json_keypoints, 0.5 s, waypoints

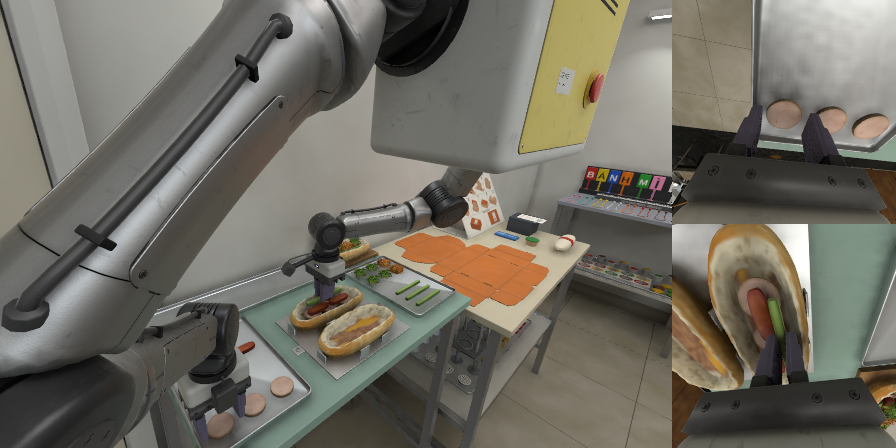R 328 8 60, 0 0 -100, 100 1 0, 9. L 190 344 33, 0 0 -100, 0 -100 0, 50. Camera -201 462 514, 69 -63 -35, -66 -75 4
{"right": {"points": [328.0, 8.5, 179.8, 313.5, 7.8, 59.7, 342.8, 8.1, 59.8]}, "left": {"points": [190.1, 344.6, 152.8, 189.7, 309.3, 32.8, 189.5, 379.7, 32.7]}}

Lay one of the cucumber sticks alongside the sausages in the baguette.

{"right": {"points": [327.5, 8.8, 172.1, 314.2, 8.3, 52.1, 341.7, 8.5, 52.2]}, "left": {"points": [189.9, 344.5, 137.8, 189.7, 309.3, 17.8, 189.6, 379.7, 17.8]}}
